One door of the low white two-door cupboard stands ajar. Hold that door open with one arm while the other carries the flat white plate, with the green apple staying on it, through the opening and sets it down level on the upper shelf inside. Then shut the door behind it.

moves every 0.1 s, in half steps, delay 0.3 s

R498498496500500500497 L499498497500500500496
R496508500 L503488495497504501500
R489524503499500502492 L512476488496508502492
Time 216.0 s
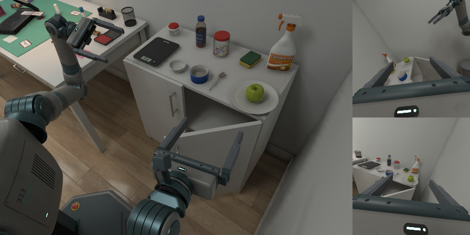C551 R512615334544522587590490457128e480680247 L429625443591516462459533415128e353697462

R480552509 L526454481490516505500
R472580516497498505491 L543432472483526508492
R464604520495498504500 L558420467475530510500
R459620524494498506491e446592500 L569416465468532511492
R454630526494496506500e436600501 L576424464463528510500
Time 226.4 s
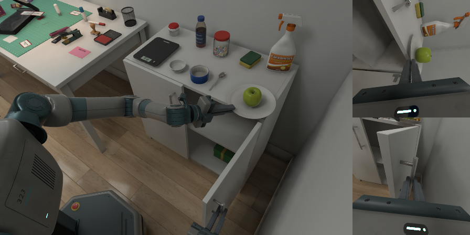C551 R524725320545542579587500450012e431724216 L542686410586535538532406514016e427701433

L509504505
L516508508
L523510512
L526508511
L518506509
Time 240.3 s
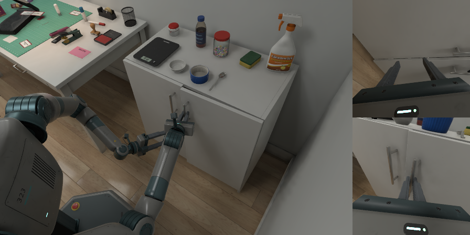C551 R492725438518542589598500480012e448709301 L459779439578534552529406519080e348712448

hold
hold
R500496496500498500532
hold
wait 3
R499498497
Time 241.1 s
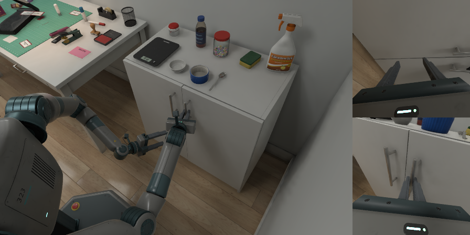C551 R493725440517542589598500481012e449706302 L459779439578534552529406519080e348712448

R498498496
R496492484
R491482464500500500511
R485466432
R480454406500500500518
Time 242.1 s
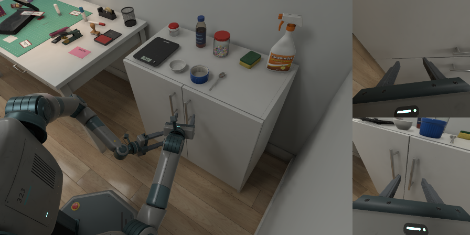C551 R491719428517542589598500481073e451712291 L459779439578534552529406519080e348712448

hold
hold
hold
hold
hold
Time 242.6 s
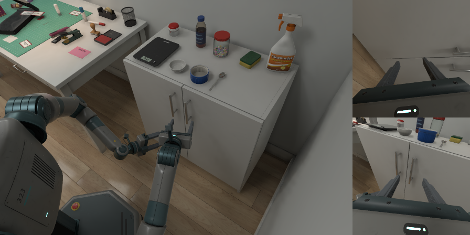C551 R488712414518542589598500481080e451715279 L459779439578534552529406519080e348712448

hold
hold
hold
hold
hold
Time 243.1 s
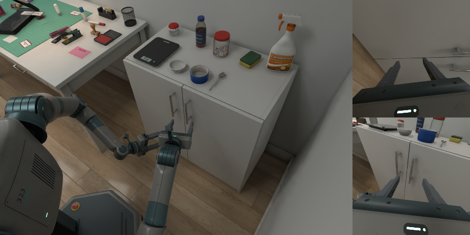C551 R488712413517542589598500481080e452715279 L459779439578534552529406519080e348712448

hold
hold
hold
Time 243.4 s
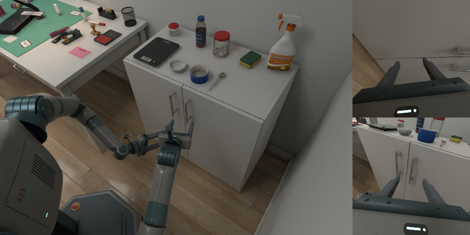C551 R488712413517542589598500481080e452715279 L459779439578534552529406519080e348712448

hold
hold
hold
hold
hold
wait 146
done
